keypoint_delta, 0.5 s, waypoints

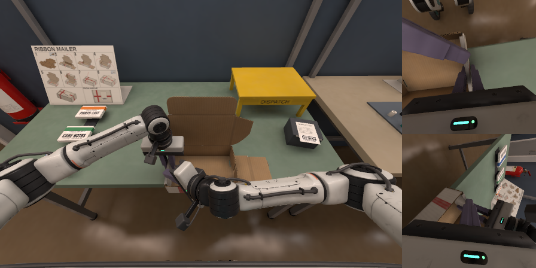R -114 489 239, -62 59 51, -46 -80 38, 0. L -120 547 295, 0 100 0, -100 0 0, 13. Base. Head 0 50. Camera 577, 0 76 65, 100 0 0

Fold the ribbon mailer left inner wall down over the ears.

R526464502509511495507513497 L499500502505500499495500499 B500500500 E500500
